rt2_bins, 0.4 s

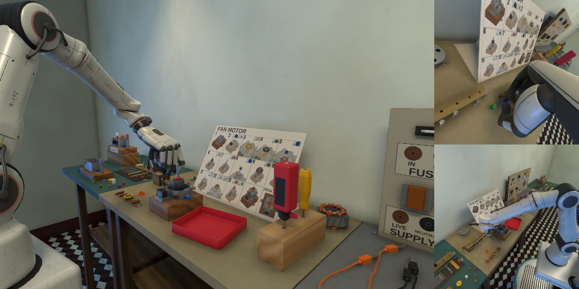R 607 60 89, 1 -3 -100, 29 -96 3, 0, tips 24 51 155, 26 80 157, 9 63 94, -14 59 84, -31 58 76. Base. Camera -56 -627 366, 81 56 -17, 57 -82 -1

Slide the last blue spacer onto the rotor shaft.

0 105 82 171 130 128 186 255 128 128 128 128 128 128 128 128 128 128 128 128 128 128 128 128 128 128
